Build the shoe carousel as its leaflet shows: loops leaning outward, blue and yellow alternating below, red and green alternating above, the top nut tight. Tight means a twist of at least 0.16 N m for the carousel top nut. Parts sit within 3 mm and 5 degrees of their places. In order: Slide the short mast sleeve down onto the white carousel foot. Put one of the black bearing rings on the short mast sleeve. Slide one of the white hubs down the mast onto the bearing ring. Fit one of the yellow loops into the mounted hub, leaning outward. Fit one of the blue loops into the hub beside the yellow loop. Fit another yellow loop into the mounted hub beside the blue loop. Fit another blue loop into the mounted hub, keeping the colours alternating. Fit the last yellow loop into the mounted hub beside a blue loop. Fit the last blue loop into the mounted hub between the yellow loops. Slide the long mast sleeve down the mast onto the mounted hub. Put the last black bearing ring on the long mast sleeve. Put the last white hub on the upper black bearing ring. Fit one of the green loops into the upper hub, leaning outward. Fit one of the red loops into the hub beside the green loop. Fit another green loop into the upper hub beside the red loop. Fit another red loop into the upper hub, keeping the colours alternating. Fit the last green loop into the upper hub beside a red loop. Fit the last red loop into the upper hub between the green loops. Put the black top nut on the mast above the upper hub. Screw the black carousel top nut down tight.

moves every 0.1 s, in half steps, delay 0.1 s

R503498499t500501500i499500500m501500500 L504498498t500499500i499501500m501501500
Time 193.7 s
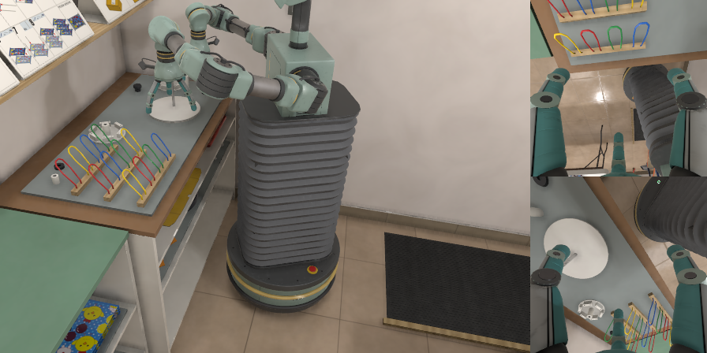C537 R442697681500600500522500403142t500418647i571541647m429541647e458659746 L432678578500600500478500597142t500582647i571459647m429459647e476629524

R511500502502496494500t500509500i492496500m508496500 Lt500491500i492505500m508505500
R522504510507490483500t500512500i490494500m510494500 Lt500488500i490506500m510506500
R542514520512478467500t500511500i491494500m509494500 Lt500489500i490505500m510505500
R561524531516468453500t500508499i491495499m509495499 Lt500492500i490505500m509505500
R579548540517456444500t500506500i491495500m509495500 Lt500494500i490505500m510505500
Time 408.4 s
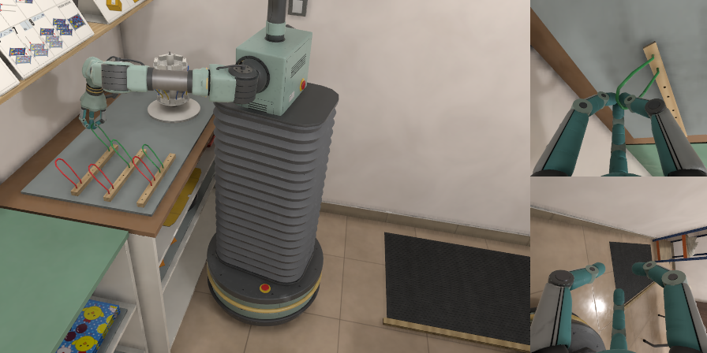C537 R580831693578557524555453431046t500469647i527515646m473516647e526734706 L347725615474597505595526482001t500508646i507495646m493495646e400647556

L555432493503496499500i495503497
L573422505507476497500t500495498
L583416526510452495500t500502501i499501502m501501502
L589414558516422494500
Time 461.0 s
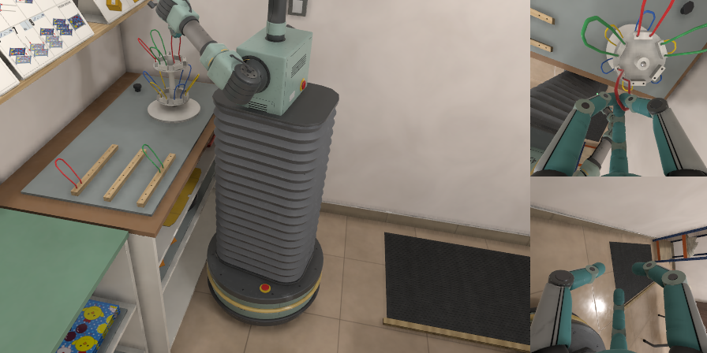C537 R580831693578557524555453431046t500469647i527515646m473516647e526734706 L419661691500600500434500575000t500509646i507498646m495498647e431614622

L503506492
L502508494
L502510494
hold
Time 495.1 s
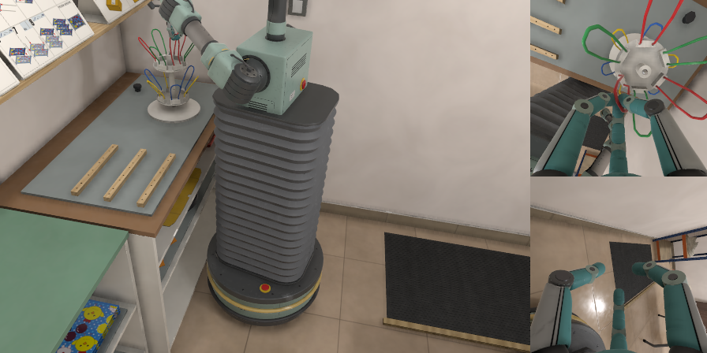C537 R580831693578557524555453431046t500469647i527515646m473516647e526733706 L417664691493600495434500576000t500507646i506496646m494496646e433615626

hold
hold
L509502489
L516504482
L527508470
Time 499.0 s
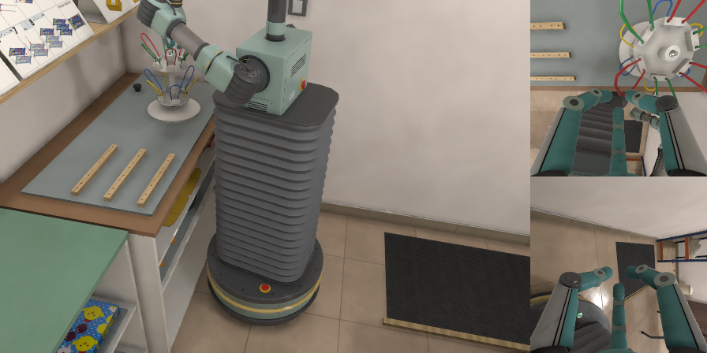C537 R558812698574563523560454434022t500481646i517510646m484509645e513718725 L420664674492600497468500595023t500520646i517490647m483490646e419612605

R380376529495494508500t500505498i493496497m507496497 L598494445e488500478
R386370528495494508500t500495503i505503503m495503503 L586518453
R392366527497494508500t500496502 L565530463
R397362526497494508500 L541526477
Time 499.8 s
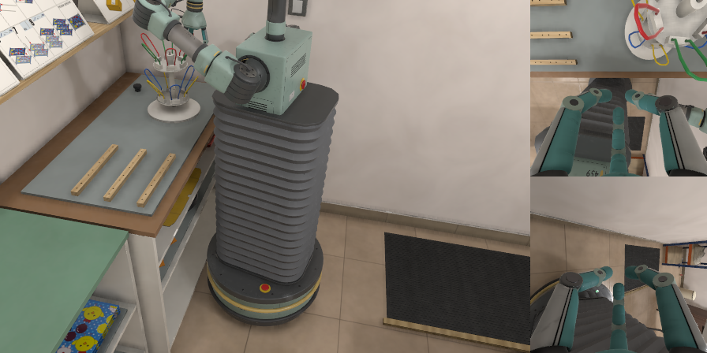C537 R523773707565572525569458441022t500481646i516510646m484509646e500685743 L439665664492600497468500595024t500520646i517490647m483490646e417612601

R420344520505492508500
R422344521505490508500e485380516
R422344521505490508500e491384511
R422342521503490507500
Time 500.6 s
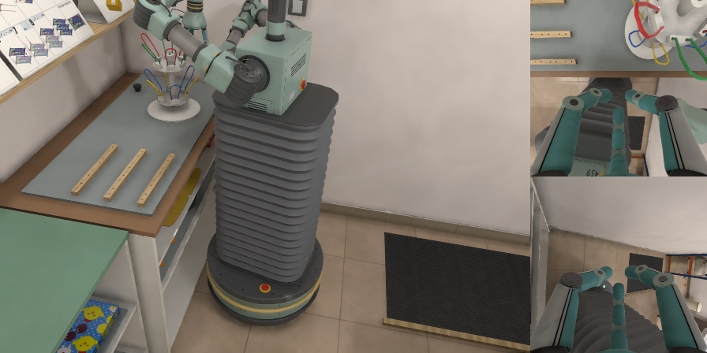C537 R496724715554578532578468447022t500481646i517510647m484509646e498642748 L439666664492600497468500595024t500520646i517490647m483490646e417612601

R423340519492494516500
R424340517490494520500
R424340517486494525500
R426342518482494527500
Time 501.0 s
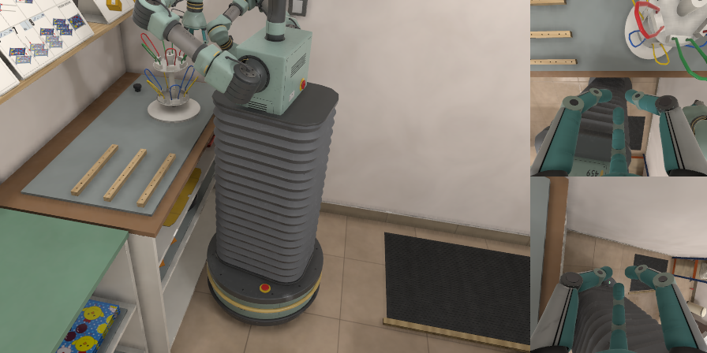C537 R486703718547583531582472450022t500481646i517510647m484509646e502628747 L439666664492600497468500595024t500520646i517490647m483490646e417612601

R426342518480494530500
R429342518479494532500
R429340518478494533500
R429340518475494534500
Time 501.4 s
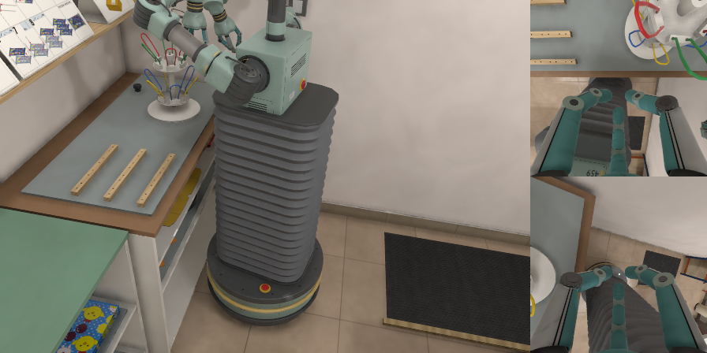C537 R474680721533592524587481455022t500481646i517510647m484509646e512615745 L439666664492600497468500595024t500520646i517490647m483490646e417612601

R427342517474494536500
R430350509474494536500
R436360499475496534500
R449386486479496529500
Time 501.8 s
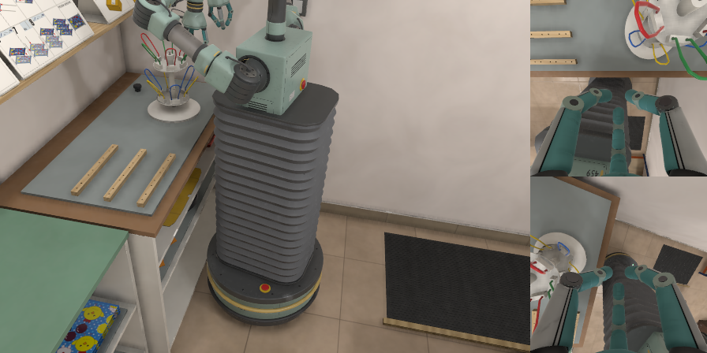C537 R460654724512599510591493460022t500481646i517510647m484509646e519604741 L439666664492600497468500595024t500520646i517490647m483490646e417612601

R462414478481496521500
R477448480488498514500
hold
hold
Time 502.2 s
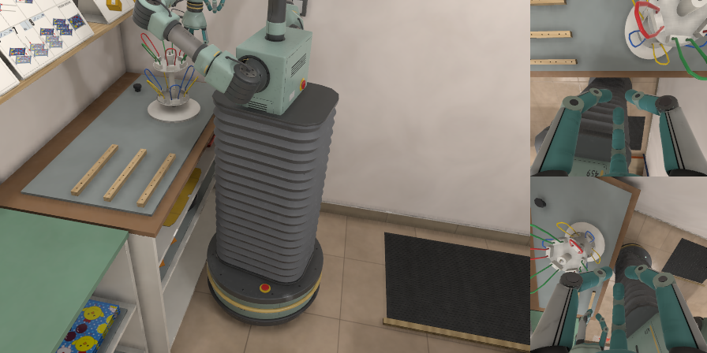C537 R454641721501600500592500462022t500481646i517510647m484509646e519602740 L439666664492600497468500595024t500520646i517490647m483490646e417612601

hold
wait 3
R502496494
R503496492
hold
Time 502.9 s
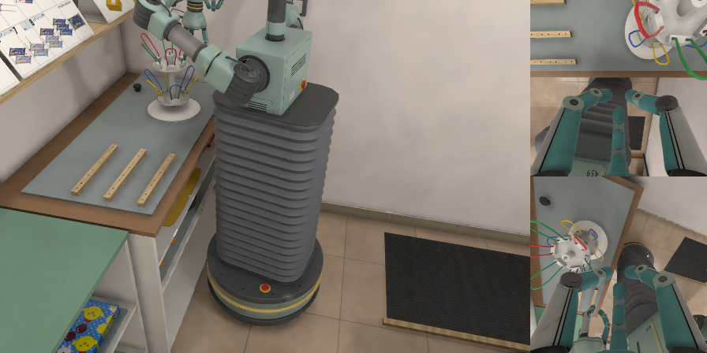C537 R454640721500600500592500462022t500481646i517510647m484509646e518602740 L439666664492600497468500595024t500520646i517490647m483490646e417612601

R503496492
hold
hold
hold
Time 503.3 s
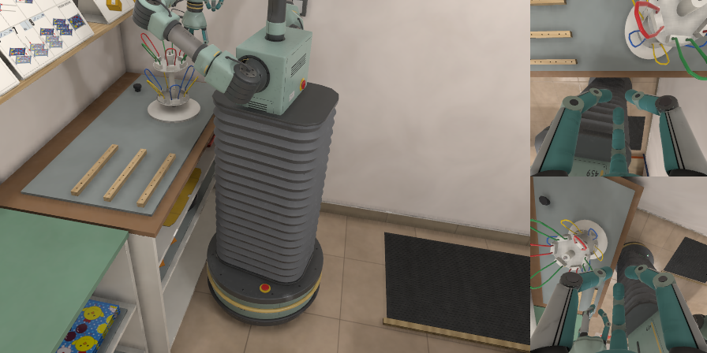C537 R454640721500600500592500462022t500481646i517510647m484509646e518602739 L439666664492600497468500595024t500520646i517490647m483490646e417612601

hold
R502504497e496506499 L502504497e499508502
R502518497e496520499 L502518497e499522502
R502536497e496538499 L502536497e499540502
R502554497e496556502 L499554497e497558501
R499564497e496564502 L499564497e496566502
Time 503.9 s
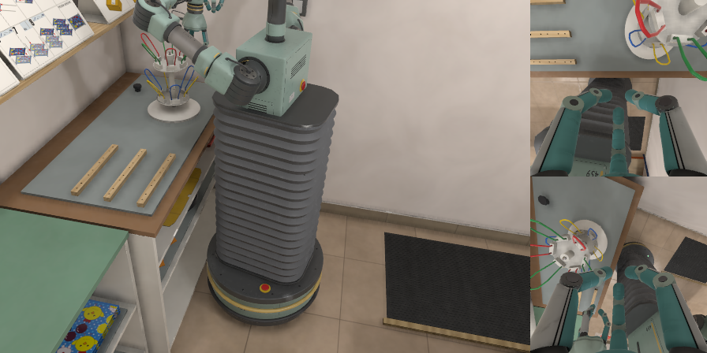C537 R454643720500600500592500462022t500481646i517510647m484509646e519604740 L439668664492600497468500595024t500520646i517490647m483490646e417614601

R499562497e496564502 L499564497e499564502
R501560496e494562501 L502560497e499562502
R502554497e496558499 L502554497e500558500
R502544497e496552495 L502544497e503554499
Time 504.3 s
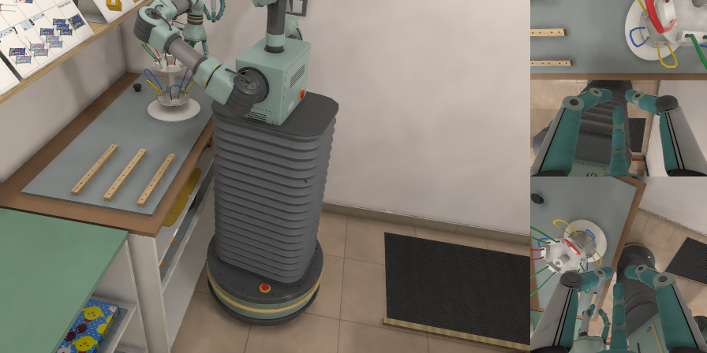C537 R454654721500600500592500462022t500481646i517510647m484509646e518616740 L439679664492600497468500595024t500520646i517490647m483490646e416626601

R502528497e496538495 L502528497e503538499
hold
hold
hold
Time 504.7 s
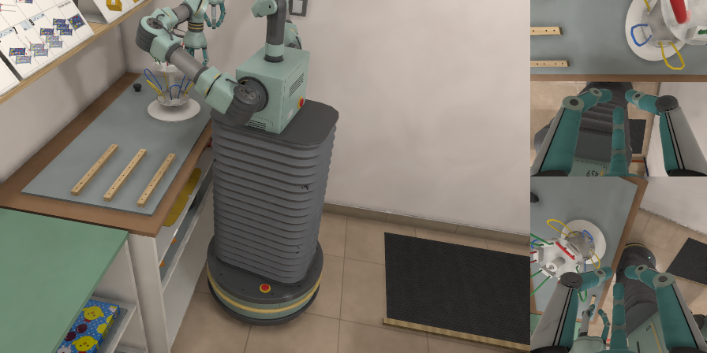C537 R454659721500600500592500462022t500481646i517510647m484509646e518620739 L439684664492600497468500595024t500520646i517490647m483490646e417630601

hold
B500499503
B500497513
B500493528
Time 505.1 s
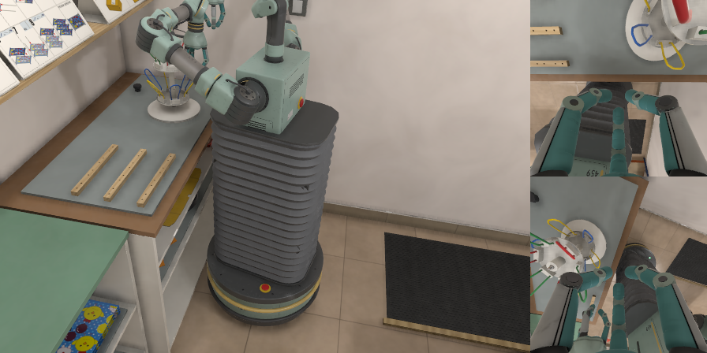C537 R453659720500600500593500462022t500481646i517510647m484509646e518620739 L439684664492600497468500595024t500520646i517490647m483490646e417630601

B500490544
B500486557
B500484566
B500482573
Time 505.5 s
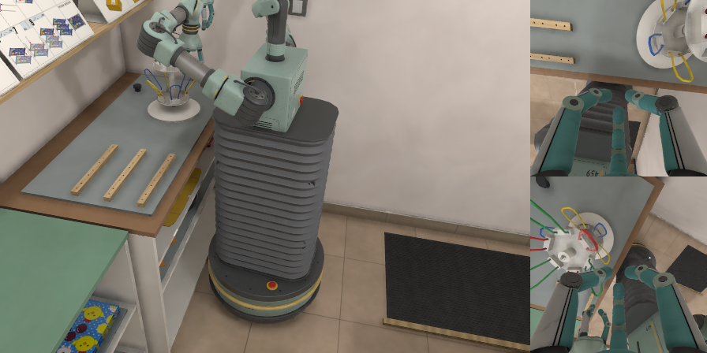C537 R441659714500600500597500475022t500481646i517510647m484509646e505620742 L434684657492600496456500590024t500520646i517490647m483490646e420630593

B500482575
B500482573
B500484568
B500486559
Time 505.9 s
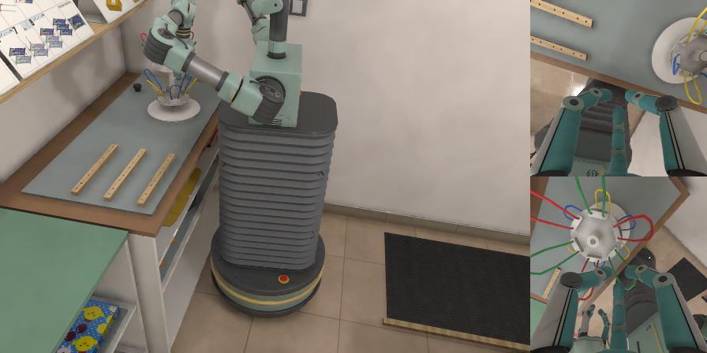C537 R422659701500600500600500498022t500481646i517510647m484509646e475620742 L429684643493600494436500577024t500520646i517490647m483490646e431631576

B500489547
B500493531
B500497515
hold
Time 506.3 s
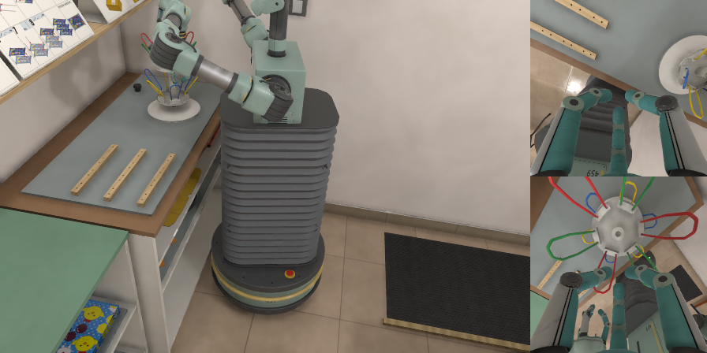C537 R415659694500600500600500508022t500481646i517510647m484509646e464620740 L427684637494600494429500570024t500520646i517490647m483490646e436631571

hold
hold
hold
R492492519500518500500t500497500i502501500m497502500 L507518483499496497500
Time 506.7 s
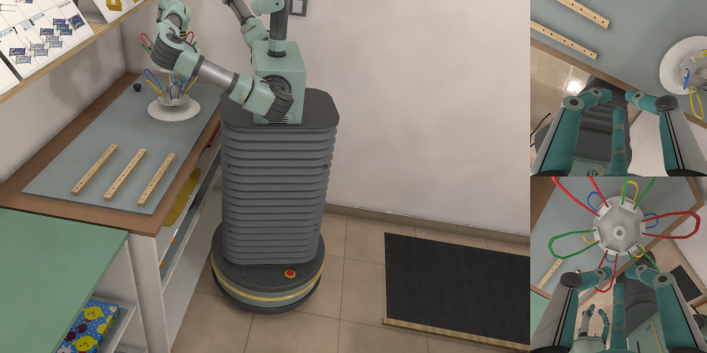C537 R415659694500600500600500508022t500481646i517510647m484509646e464620740 L428684637494600494429500570024t500520646i517490647m483490646e436631570

R482486543497538501500t500489500i509505500m490506500 L513540465500492493500
R466476578496568499500t500485500i513507500m487507500 L521572439500486488500
R453472605494592501500t500489500 L528596420501480484500
R440476628493602500500 L536614404500478481500
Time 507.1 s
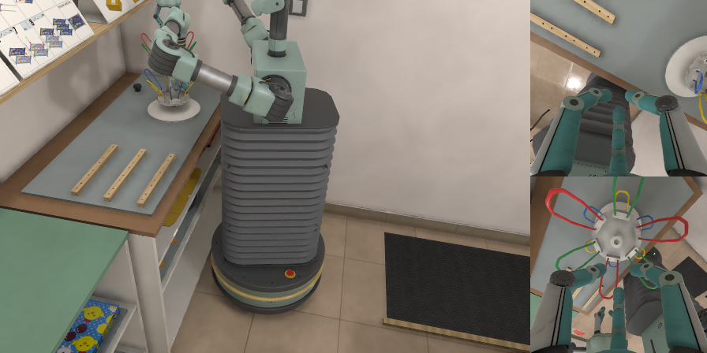C537 R411657701500600498599500487044t500469647i526515647m474515646e465621741 L429691632498600494426503567024t500520646i517490647m483490646e434634567

R433488643492602502500 L545624395498476477500
R430510648490588505500 L551626390496480476500
R429532645487570508500 L559624388495482475500
R429556638488552511500 L564620387492486476500
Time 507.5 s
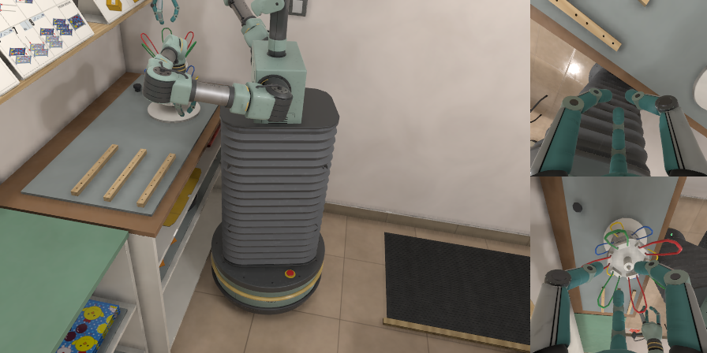C537 R401656722497600493579498439052t500466647i530517647m471517646e466622743 L435710616510599493419512558024t500520646i517490647m483490646e431649552

R430578629488534514500 L572616387492490476500
R432600611492516516500 L574614386490492475500
R437620593495500518500 L577612386490494475500
R445638566501484520500 L577612386490494475500
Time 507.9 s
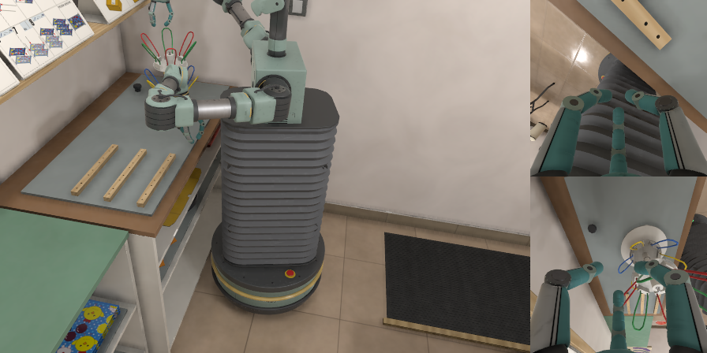C537 R389668741489599488567499426052t500466647i530517647m471517646e463632747 L446728599523597490418525552024t500520646i517490647m483490646e434664536

R452648548506472520500 L581612388490496475500
R456656534508464520500 L584612390489496476500
R460658524510460521500 L588612395489496476500
R460660521510458521500 L590614399488498478500
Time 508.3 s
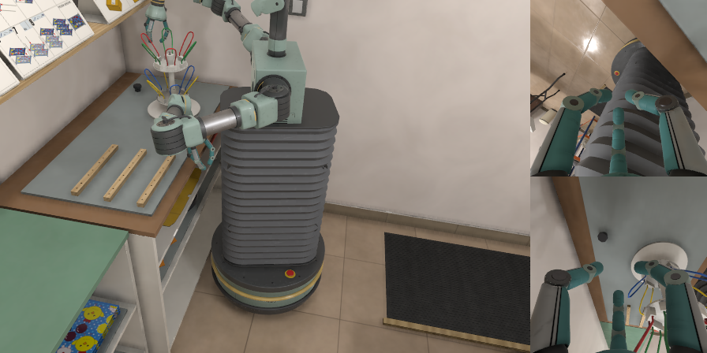C537 R381691750481598488576507436052t500466647i530517647m471517646e462645753 L458745581536592486421538549024t500520646i517490647m483490646e441677522

R459662519510456521500 L594616404487498480500
R454660513513450520500 L598616409487500480500
R446656505517442521500 L602616414487500480500
R436638489522426521500 L606618419486500481500
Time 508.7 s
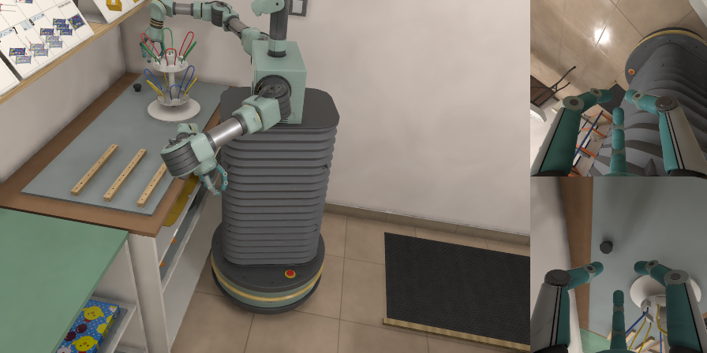C537 R374716753475596489588518456052t500466647i530517647m471517646e461658755 L472763567547586480426550545024t500520646i517490647m483490646e450688513

R428618475523416520500 L608618423485500483500
R434590469521426516500 L612618427485502483500
R451570473515448510500 L614618431485504483500
R472542481 L615618434485504483500
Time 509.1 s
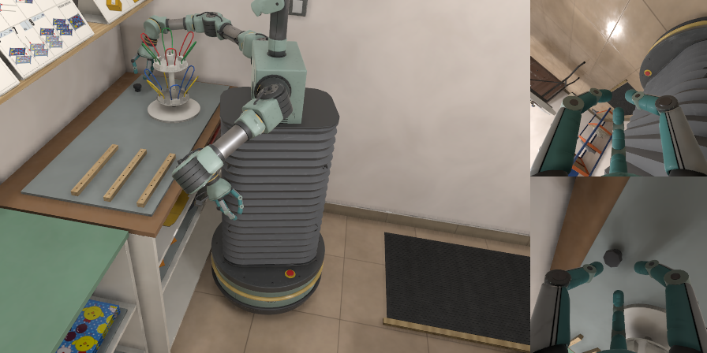C537 R363734751471595488596529495052t500466647i530517647m471517646e452668750 L489781555555579474432561540024t500520646i517490647m483490646e458700509

R488522490505488503500 L616618435485504483500
L618618436484504485500
L618618436484504485500
R502496497 L619620439485504486500
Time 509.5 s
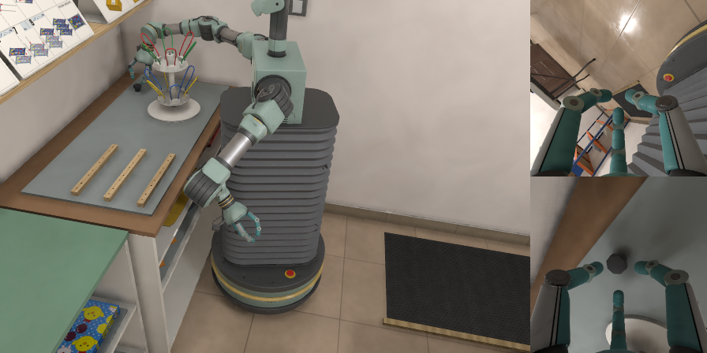C537 R361739749470595488595531504052t500466647i530517647m471517646e448671746 L506800545562571466439570536024t500520646i517490647m483490646e466713509

L618620444488506485500
L619620449490508486500
L621622455494512487500
L621624462498514489500
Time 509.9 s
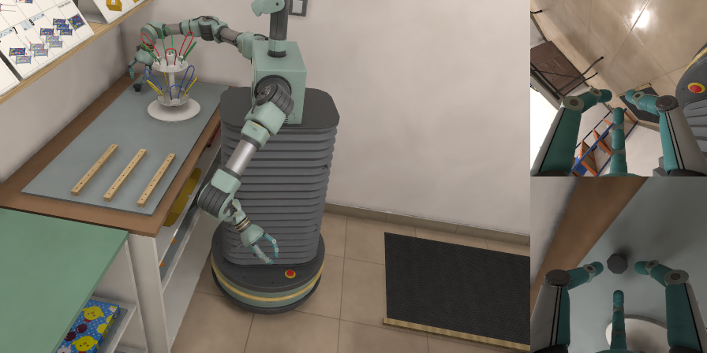C537 R361739749470595488595531504052t500466647i530517647m471517646e448671746 L524818536566563460446578533024t500520646i517490647m483490646e475727514

L621624469500516488500
L617620474502516489500
L610612479504516491500
L592594484504514493500
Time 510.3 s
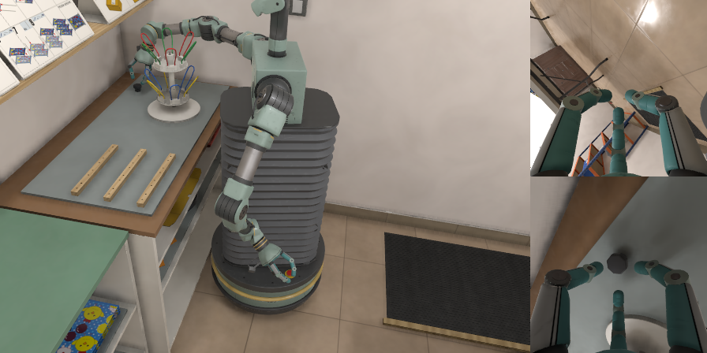C537 R361738749470595488595531504052t500466647i530517647m471517646e448671746 L543837531567558454455582536024t500520646i517490647m483490646e486742523

L570572488503512495500
L543544492
hold
hold
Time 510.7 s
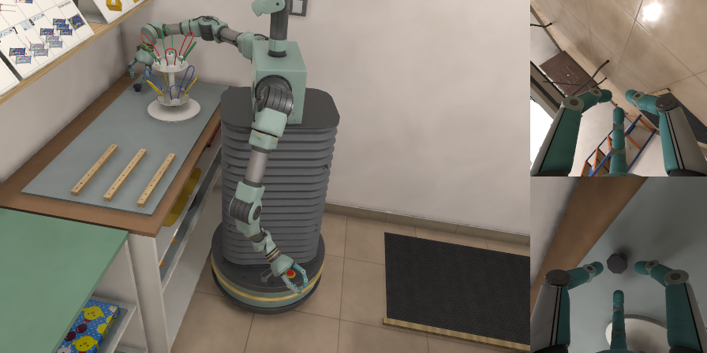C537 R361739749470595488595531504052t500466647i530517647m471517646e448672746 L553848529566556451460582540024t500520646i517490647m483490646e498751533

hold
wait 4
R503494499 L499500502
hold
hold
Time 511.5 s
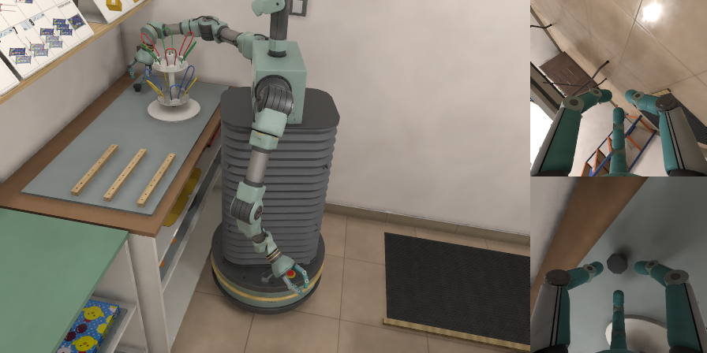C537 R361739749470595488595531504052t500466647i530517647m471517646e448672746 L554849529566556451460582540024t500520646i517490647m483490646e499752534

hold
hold
R494514498
R485532497
R481548497
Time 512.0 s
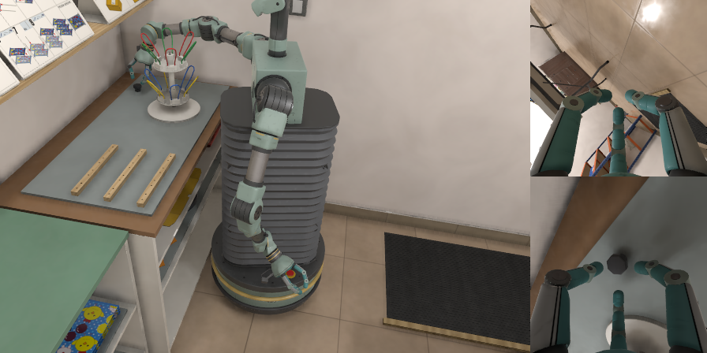C537 R360740749470595488595531504052t500466647i530517647m471517646e447673745 L553849529566557451459582540024t500520646i517490647m483490646e499752534

R482548495
R489534495
hold
hold
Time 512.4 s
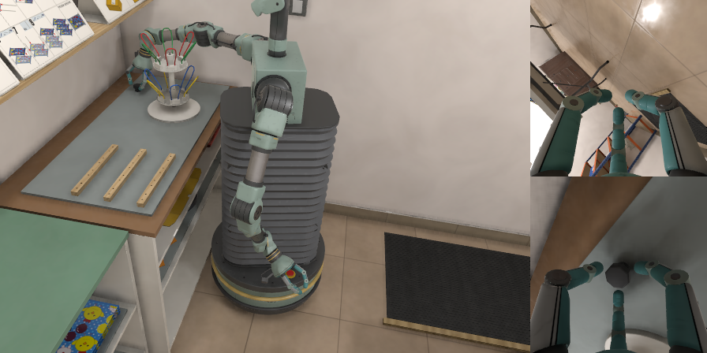C537 R357747749470595488595531504052t500466647i530517647m471517646e443677741 L553849529566556451460582540024t500520646i517490647m483490646e499752534

hold
hold
R501498498t500504500i496498500m504498500
Rt500505500
R501500498t500505500i496498500m504498500
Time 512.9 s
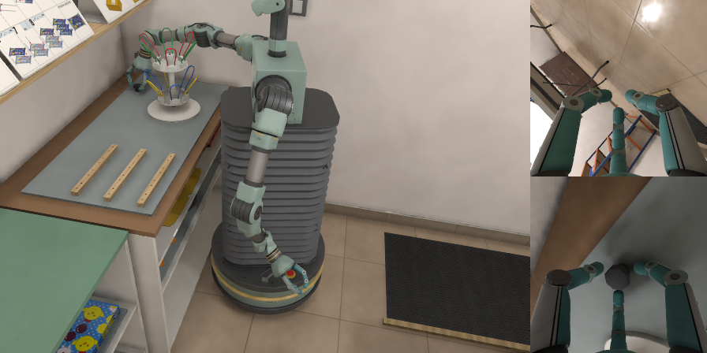C537 R357747749470595488595531504048t500468647i528516647m472516647e443677740 L553849529566557451460582540024t500520646i517490647m483490646e499752534

Rt500505500i496498500m504498500
R502500497t500505500i496498500m504498500
Rt500505500i496498500m504498500
R502500497t500499500i496498500m500499500
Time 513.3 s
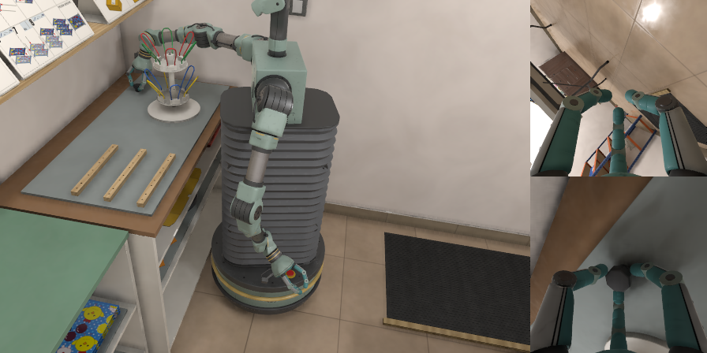C537 R357747749470595488595531504038t500474647i524514647m477514647e442678740 L553849529566557451460582540024t500520646i517490647m483490646e499752534

R504498498500498500500t500503498i496498498m504497498
R508484498503496499500t500508497i490495496m510494496
R518464502504490498500t500512495i488493494m514493494
R543440511513480494500t500511497
R571422520521466490500t500510497i488492495
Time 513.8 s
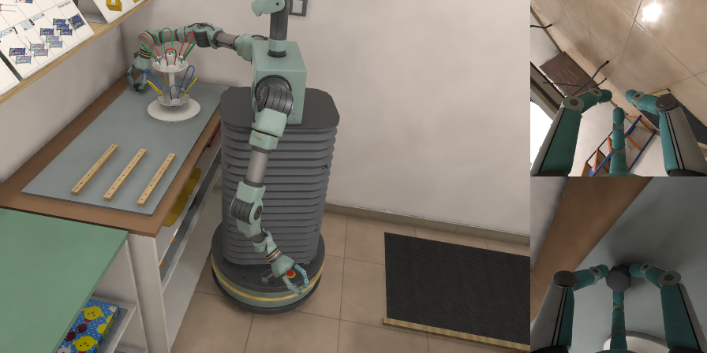C537 R357746749470595489595530506035t500475646i522513646m477513646e443677741 L553849529566556451460582540024t500520646i517490647m483490646e499752534

R597410527529452485500
R613400531532442480500i487492494e574414558
R622392532534434474500t500511496i485492494m514491494e571416549
R623384531534426470500i485492493e564416537
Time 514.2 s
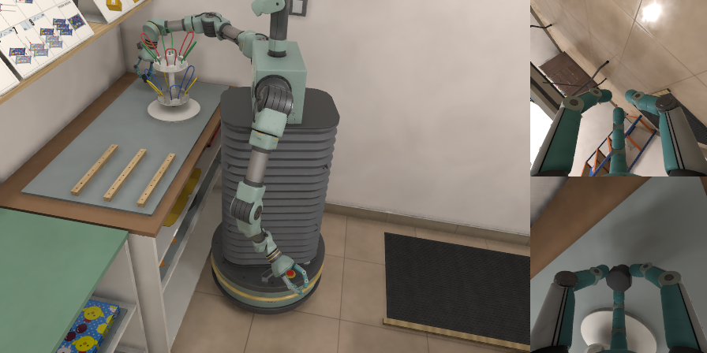C537 R369734753478597495593523529035t500476646i523513646m478513646e452666750 L553849529566557451460582540024t500520646i517490647m483490646e499752534

R620378528533420464500
R615372525532414459500e542426513
R610368522529408452500e529432503
R606362517526402445500e519434493
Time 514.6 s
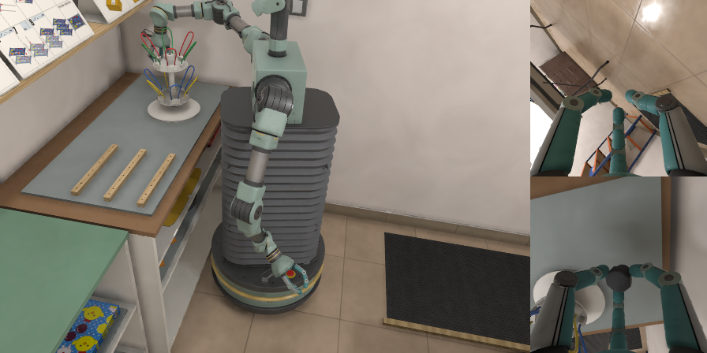C537 R390714758496599509571497571035t500476646i522513646m478513646e464651756 L553849529566557451460582540024t500520646i517490647m483490646e499752534

R602358509519400441500
R596354496512402441500e510410473
R587354473501410448500e515402469 L501500498
R577356445489420459500e522402467
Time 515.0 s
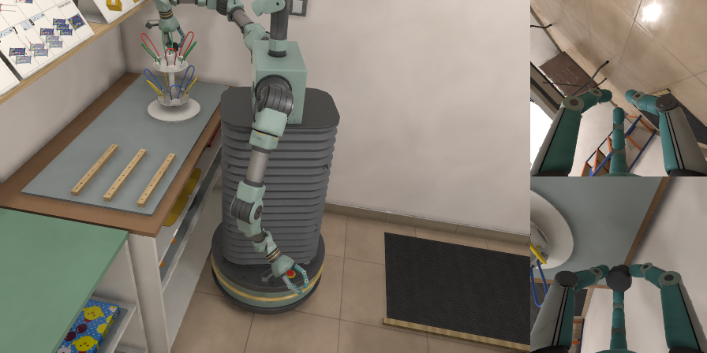C537 R406694760516596523522474594035t500476646i522513646m477513646e467639754 L553849529566556451460582540024t500520646i517490647m483490646e499752534

R561366413478438476500e526414471
R548378390468454491500
R532392370459468504500
R521408358455472511500
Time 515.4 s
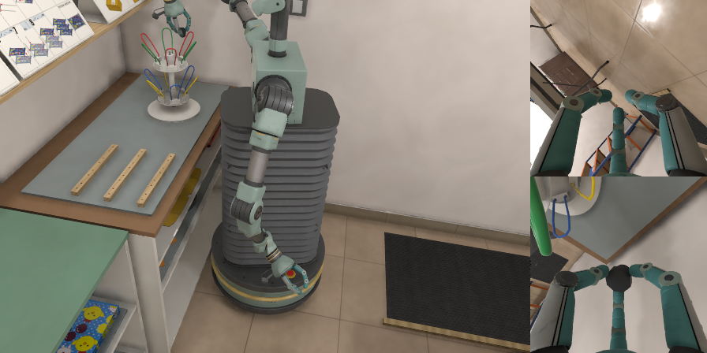C537 R415674748520596518487484598035t500476646i522513646m477513646e472628751 L553849529566557451460582540024t500520646i517490647m483490646e499752534

R503440349451466509500
R490474348450454503500
R476506358454446497500
R470528375458444494500t500511495i486491493m515492493
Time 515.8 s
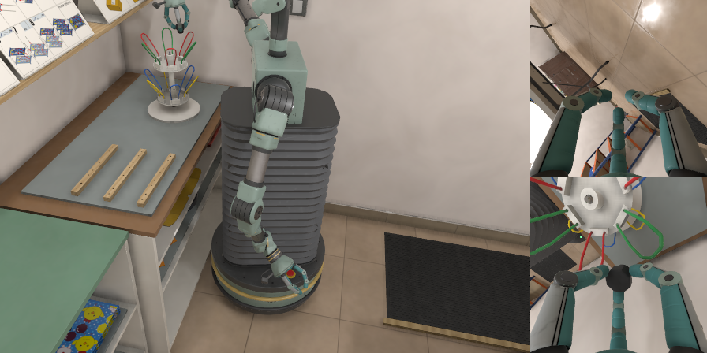C537 R416666728515599500472504596035t500476646i522513646m477513646e471627749 L554849529566557451459582540024t500520646i517490647m483490646e499752534

R473536406468454494500
R481534437478468497500
R490522465487482498500
hold
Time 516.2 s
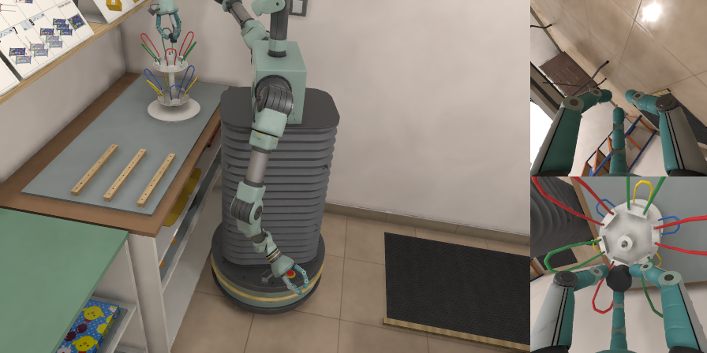C537 R411671711520597486448523582035t500476646i522513646m478513646e462632746 L553849529566556451460582540024t500520646i517490647m483490646e499752534

R500504493
hold
hold
hold
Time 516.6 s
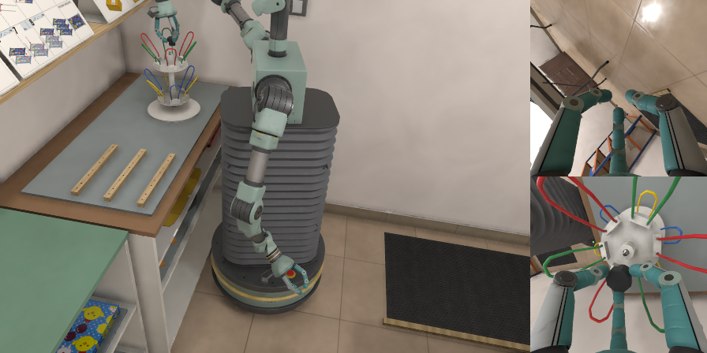C537 R410672709520597484446524581035t500476646i522513646m478513646e461632746 L553849529566557451460582540024t500520646i517490647m483490646e499752534

hold
hold
hold
hold
R503498499
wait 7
R496504481498500499500
R490514465497500498500
